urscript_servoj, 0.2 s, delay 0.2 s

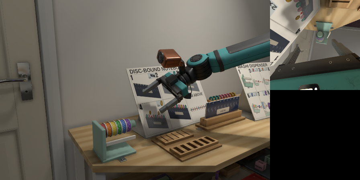R joints -36 10 102 63 32 -105, 671 572 161, 28 80 -53, -93 9 -37, 110. Base. Camera 116 1070 371, 78 -58 -22, -59 -81 0
servoj([-0.6251, 0.1664, 1.7735, 1.1043, 0.5669, -1.8337])
rq_move(1)
set_base([0.000, 0.000, 0.0000])

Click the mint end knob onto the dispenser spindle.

halt
